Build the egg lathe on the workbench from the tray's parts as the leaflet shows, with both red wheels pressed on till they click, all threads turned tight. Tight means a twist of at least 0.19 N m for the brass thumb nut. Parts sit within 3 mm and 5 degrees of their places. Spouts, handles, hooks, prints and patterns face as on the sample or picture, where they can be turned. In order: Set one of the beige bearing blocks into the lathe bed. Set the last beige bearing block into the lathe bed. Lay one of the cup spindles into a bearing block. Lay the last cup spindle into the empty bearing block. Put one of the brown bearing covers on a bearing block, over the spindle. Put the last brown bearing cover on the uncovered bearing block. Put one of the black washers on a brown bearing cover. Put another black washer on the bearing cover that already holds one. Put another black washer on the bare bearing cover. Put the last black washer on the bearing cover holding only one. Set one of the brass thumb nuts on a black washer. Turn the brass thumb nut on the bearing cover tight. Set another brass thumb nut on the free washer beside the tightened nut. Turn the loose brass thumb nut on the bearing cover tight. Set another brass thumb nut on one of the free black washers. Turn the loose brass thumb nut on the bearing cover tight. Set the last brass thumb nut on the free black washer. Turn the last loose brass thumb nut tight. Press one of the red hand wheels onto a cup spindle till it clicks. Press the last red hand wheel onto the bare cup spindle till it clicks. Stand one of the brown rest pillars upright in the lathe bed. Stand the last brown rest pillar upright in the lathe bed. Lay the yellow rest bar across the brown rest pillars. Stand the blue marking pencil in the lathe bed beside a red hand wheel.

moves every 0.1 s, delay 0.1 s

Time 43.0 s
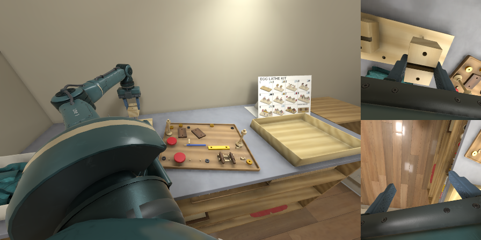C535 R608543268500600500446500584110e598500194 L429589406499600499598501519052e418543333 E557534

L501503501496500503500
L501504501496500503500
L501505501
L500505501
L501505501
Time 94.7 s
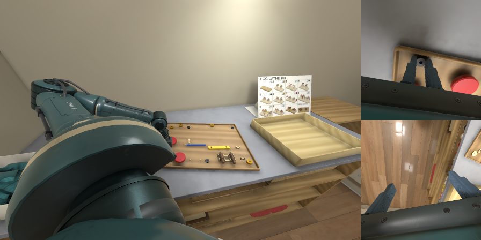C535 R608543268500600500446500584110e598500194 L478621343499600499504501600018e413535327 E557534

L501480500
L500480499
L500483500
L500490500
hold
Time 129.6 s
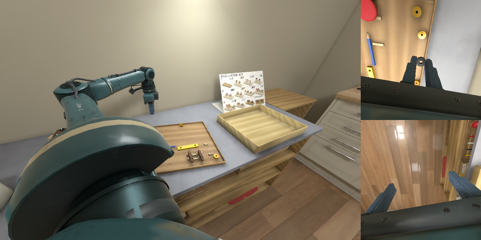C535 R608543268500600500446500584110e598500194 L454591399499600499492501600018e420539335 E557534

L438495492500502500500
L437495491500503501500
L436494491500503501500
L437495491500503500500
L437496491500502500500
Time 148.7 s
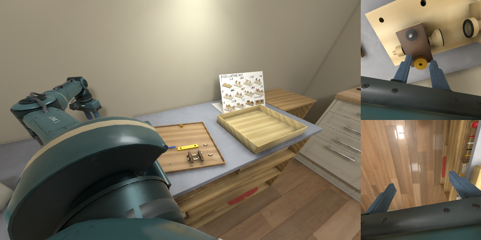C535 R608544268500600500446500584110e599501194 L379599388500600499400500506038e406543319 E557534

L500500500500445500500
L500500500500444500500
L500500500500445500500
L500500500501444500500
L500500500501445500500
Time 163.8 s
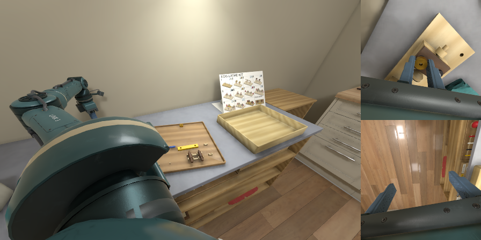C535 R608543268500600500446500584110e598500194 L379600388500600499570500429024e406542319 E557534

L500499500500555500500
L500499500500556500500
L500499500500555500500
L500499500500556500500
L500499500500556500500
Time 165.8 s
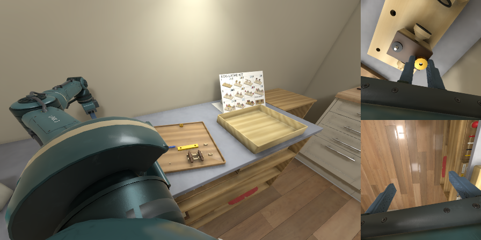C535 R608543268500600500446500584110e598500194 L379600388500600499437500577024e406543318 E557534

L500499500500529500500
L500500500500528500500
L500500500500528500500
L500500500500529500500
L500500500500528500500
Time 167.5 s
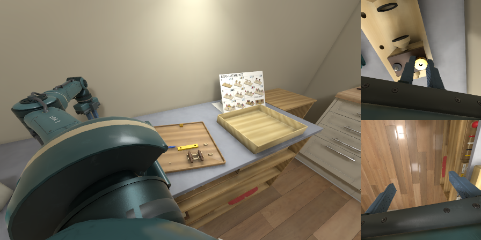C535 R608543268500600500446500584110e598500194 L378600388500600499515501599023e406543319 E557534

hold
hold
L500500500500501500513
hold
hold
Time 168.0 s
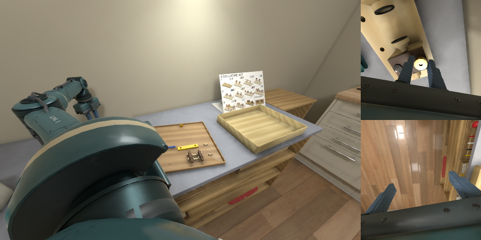C535 R608543268500600500446500584110e598500194 L378600388500600499519501598033e407543319 E557534

hold
hold
hold
L501489500
L505478500
L520476502500498500500
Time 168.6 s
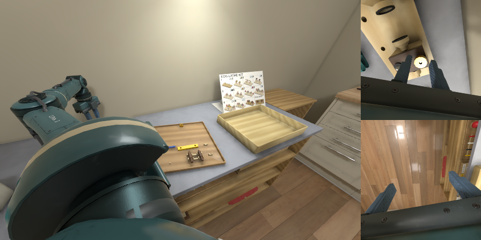C535 R608543268500600500446500584110e598500194 L379597388500600499519501598036e407542319 E557534

L537482506500495500500
L549490508500487500500
L555496509500478500504
L556500509500472500500
L555502509500470499500
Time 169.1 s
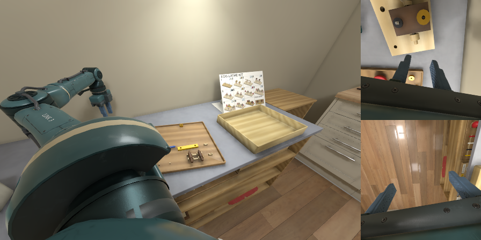C535 R608543268500600500446500584110e598500194 L401590391499600499496501600040e405539317 E557534

L554503508500469499500
L554503508499468499500
L554503509499468499500
L553504509500468500500
L553505509500468500500
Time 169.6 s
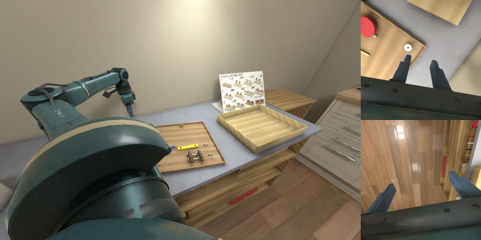C535 R608543268500600500446500584110e598500194 L430592396499600499442501582040e410539324 E557534

L553505508500469500500
L553505508500469500500
L553505508500468499500
L553505509500468499500
L553506509500468500500
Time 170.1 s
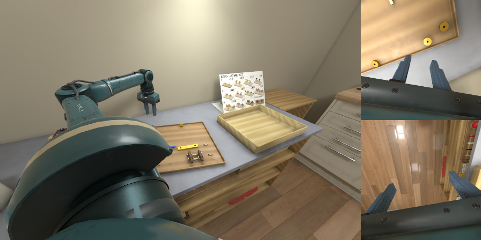C535 R608543268500600500446500584110e598500194 L458595401499600499407500537040e420540335 E557534

L553507509500469500500
L554508508501470500500
L555510509501476500500
L556513509500484500500
L548517508500492500500
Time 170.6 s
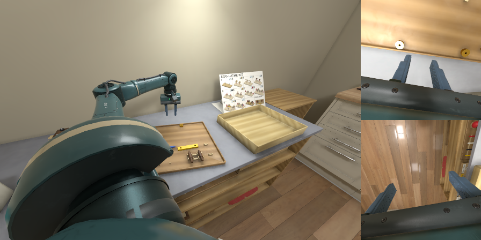C534 R608543268500600500446500584110e598500194 L487599406499600499401499488040e438544348 E557534

L537522506e530505511
L519524503
L506521501
L499514500
hold
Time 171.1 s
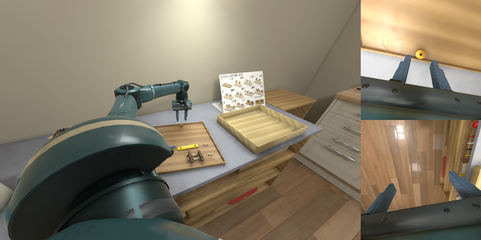C535 R608543268500600500446500584110e598500194 L500611407498600499401498483040e451547353 E557534

hold
hold
L500506500500499499500
L500513501
L500517501
L500518501
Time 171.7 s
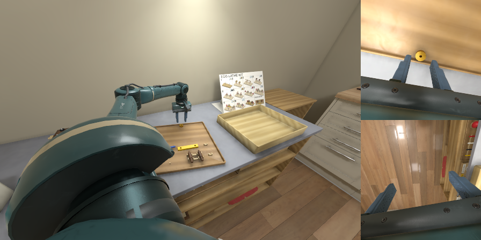C534 R608543268500600500446500584110e598500194 L500614408499600499402499482040e451548353 E557534

L500517501
L500514500
L500510500
L500505500
L500502500
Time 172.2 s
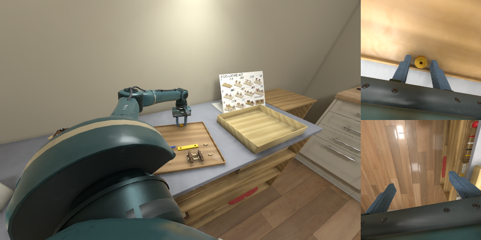C535 R608543268500600500446500584110e598500194 L500622408500600499402499482040e453550353 E557534

hold
L500500500500500500460
hold
hold
hold
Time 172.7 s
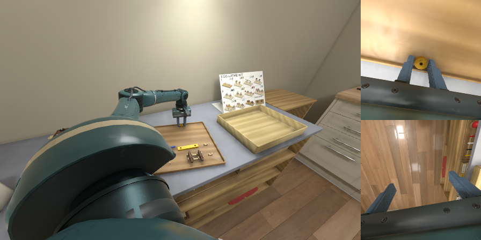C535 R608543268500600500446500584110e598500194 L500622408500600499402499482025e453550353 E557534

hold
hold
L500499500
L500496500
L499491500
L499485500
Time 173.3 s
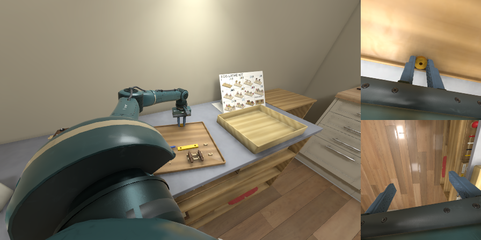C535 R608543268500600500446500584110e598500194 L500621408500600499402499482023e453550353 E557534

L500480500
L501479500
L500483500
L500490500
hold
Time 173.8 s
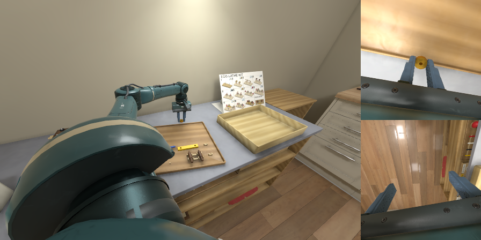C535 R608543268500600500446500584110e598500194 L500612408500600499402499482023e451548353 E557534

hold
hold
L499488500
L496477499500499500500
L481471494500497500500
L464474490500492500500
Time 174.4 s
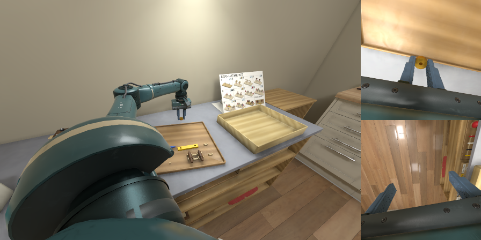C535 R608543268500600500446500584110e598500194 L499607408500600499402499482023e450547352 E557534

L454479488500482500500
L452486486499472500500
L453490486499467500500
L455491487499465500500e466495479
L456492488500464500500e469498478
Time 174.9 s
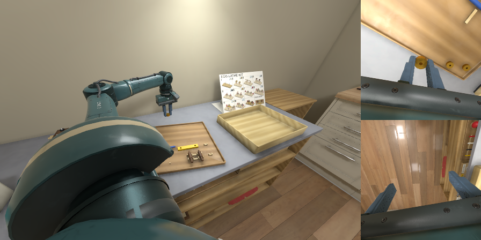C535 R608543268500600500446500584110e598500194 L477597401500600499415499447023e430542343 E557534

L457493488500464500500
L456493488499465500500
L456493488499464500500
L457494488500464500500
L456494488500464501500
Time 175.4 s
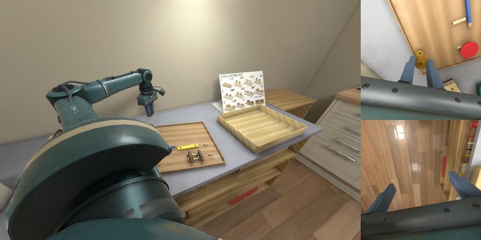C535 R608543268500600500446500584110e598500194 L454592395500600499466499406023e416540331 E557534

L455494488499465501500e482498476
L456494488499465500500e484499477
L456495488500464500500e485500477
L456494488500464501500
L456495488500465501500
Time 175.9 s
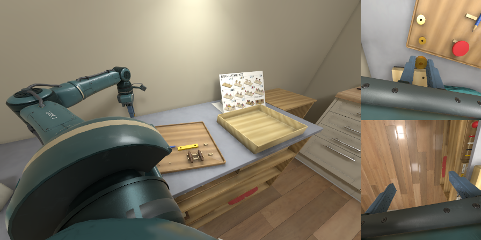C535 R608543268500600500446500584110e598500194 L430589388500600499531499405023e406538318 E557534

L456495488500465500500
L456496488500466500500
L454497487500467500500
L450498486500472500500
L446500485500479501500
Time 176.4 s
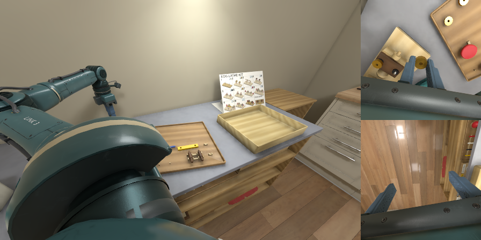C535 R608543268500600500446500584110e598500194 L406587382500600499582500442023e401536308 E557534

L451506486500487501500e495506489
L460514489500494500500e497508492
L477521494500498500500e499508496
Re499502500 L492521498e499509499
L500512500
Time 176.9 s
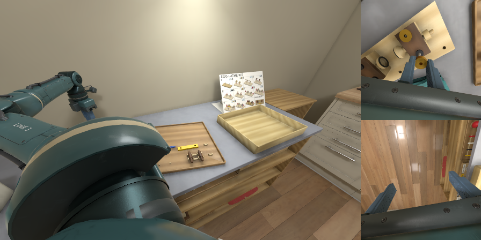C534 R608543268500600500446500584110e598500194 L384591375500600499593499462023e399538302 E557534

hold
L500502500
hold
hold
L500501500
L500503501
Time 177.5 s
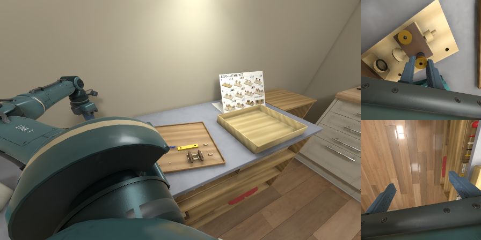C535 R608543268500600500446500584110e598500194 L384595375500600499593500462023e399541302 E557534

L500504501
L500504500
L500504499
L500504500
L500504500
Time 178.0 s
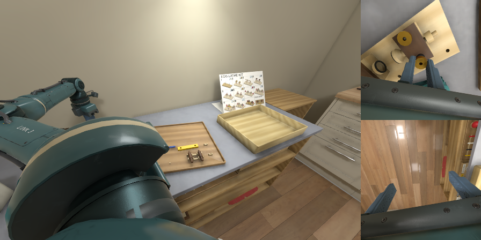C535 R608543268500600500446500584110e598500194 L384597375500600499593500462023e399541302 E557534

L500504500
hold
L500500500
hold
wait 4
L500500500500503500500
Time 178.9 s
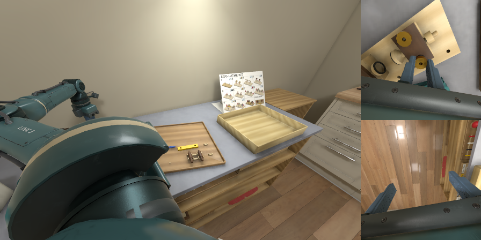C535 R608543268500600500446500584110e598500194 L384598375500600499593500462023e399542303 E557534

L500500500500517500500
L500500500500534500500
L500500500500545500500
L500500500500551500500
L500500500500553500500
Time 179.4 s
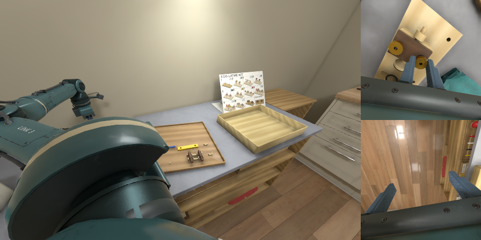C535 R608543268500600500446500584110e598500194 L384598375500600499562499421023e399542303 E557534

L500500500500554500500
L500500500500554500500
L500500500500554500500
L500500500500554500500
L500500500500554500500
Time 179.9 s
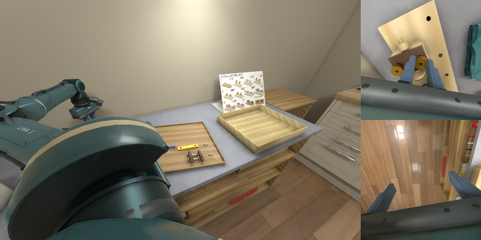C535 R608543268500600500446500584110e598500194 L384599375500600499468499405023e399542302 E557534

L500500500500554500500
L501500500500554500500
L501500500500554500500
L501500500500555500500
L500500500500554500500
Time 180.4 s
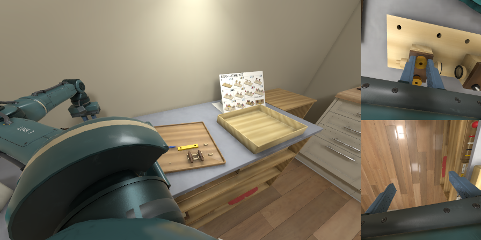C535 R608543268500600500446500584110e598500194 L384599375500600499403499474023e399542302 E557534

L500500500500554500500
L500500500500554500500
L501500500500554500500
L501500500500554500500
L501500500500554500500
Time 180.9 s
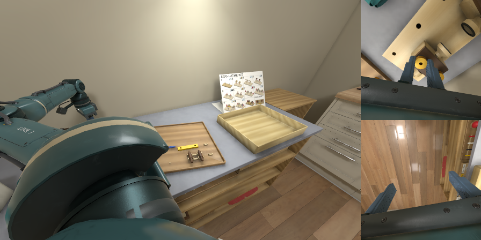C535 R608543268500600500446500584110e598500194 L384599375500600499425500566023e399542302 E557534

L500500500500554500500
L500500500500554500500
L500500500500554500500
L500500500500554500500
L500500500500554500500
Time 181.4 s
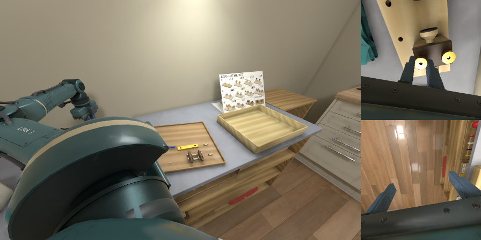C535 R608543268500600500446500584110e598500194 L384599375500600499515501599023e399542302 E557534

L500500500500554500500
L500500500500554500500
L500500500500551500500
L500500500500532500500
hold
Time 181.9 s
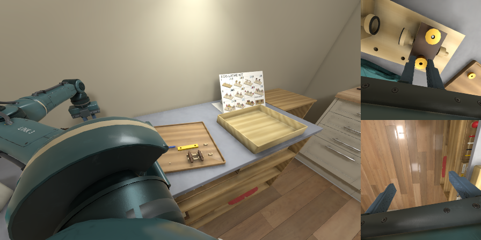C535 R608543268500600500446500584110e598500194 L384599375500600499588501547023e399542303 E557534

hold
hold
L500501500500483501515
L500502500500464501500
L500501500500452500500
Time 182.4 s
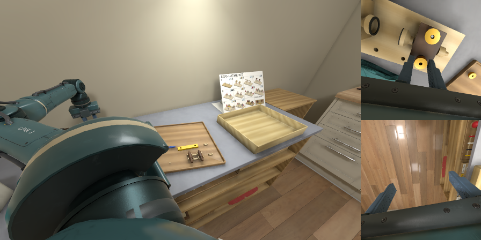C535 R608543268500600500446500584110e598500194 L384599375499600499582501557033e399542303 E557534

L500500500500447500500e499503500
L500500500500445500500
L500500500500445500500
L500500500500444500500
L500500500500444500500
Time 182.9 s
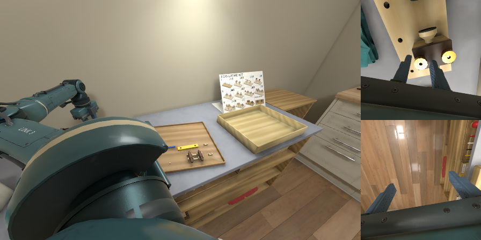C535 R608543268500600500446500584110e598500194 L384599375499600499498501600038e399543303 E557534

L500500500500445500500
L500500500500445500500
L500500500500445500500
L500500500500445500500
L500500500500445500500
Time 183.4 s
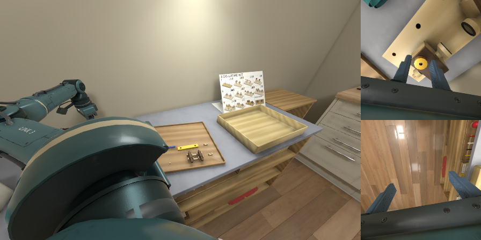C535 R608543268500600500446500584110e598500194 L384599375500600499414500551038e399542303 E557534

L500500500500445500500
L500500500500444500500
L500500500500444500500
L500500500500445500500
L500500500500445500500e499503499
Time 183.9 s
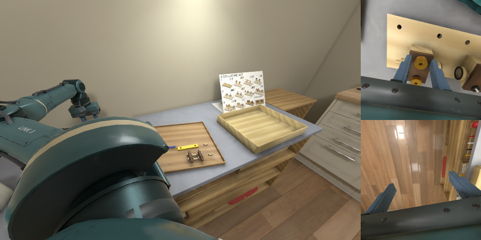C535 R608543268500600500446500584110e598500194 L384599375500600499411499454038e399542303 E557534

L500500500500445500500
L500500500500445500500
L500500500500445500500
L500500500500445500500
L500500500500444500500
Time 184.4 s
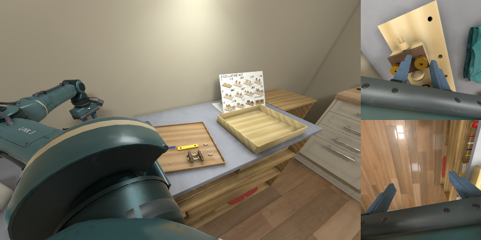C535 R608544268500600500446500584110e598500194 L384599375500600499492499400038e399543303 E557534

L500500500500444500500
L500500500500445500500
L500500500500445500500
L500500500500444500500
L500500500500448500462
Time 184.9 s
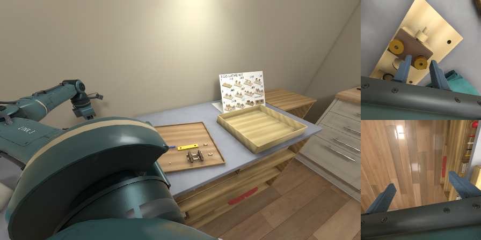C535 R608544268500600500446500584110e598500194 L384599375500600499580499440038e399542303 E557534

L500500500500467500500
hold
L500500500500498500500
hold
hold
